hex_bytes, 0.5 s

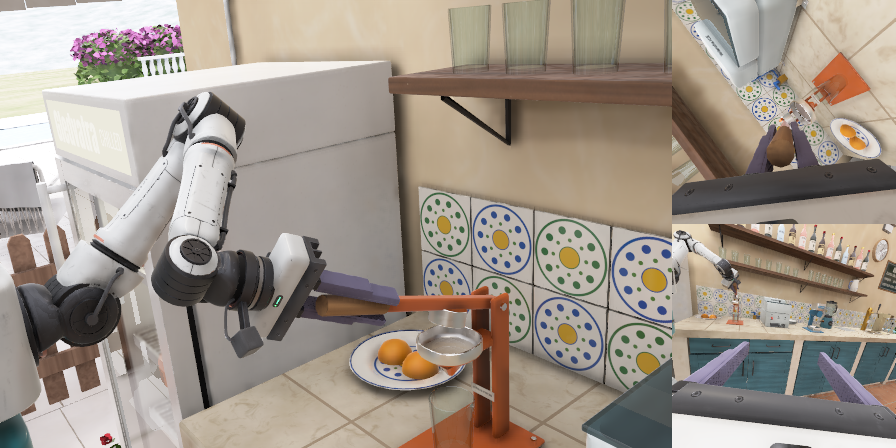R -603 474 99, 95 7 30, 30 0 -96, 128. L 27 350 734, 83 42 38, -52 83 23, 26. Camera 1536, -3 30 95, 100 9 0

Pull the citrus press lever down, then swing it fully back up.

800800800800800800000962A758BD98B6BEBE1FFF
